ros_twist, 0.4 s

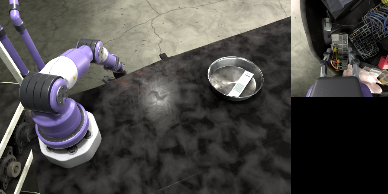R 233 257 621, 12 -10 -99, -73 -68 -2, 41. Camera 81 -385 1545, 19 56 -81, 92 -39 -6

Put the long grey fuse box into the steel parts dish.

twist: {linear: {x: -0.001, y: 0.000, z: 0.089}, angular: {x: 0.00, y: 0.00, z: 0.00}}
gripper: {position: 0.030}
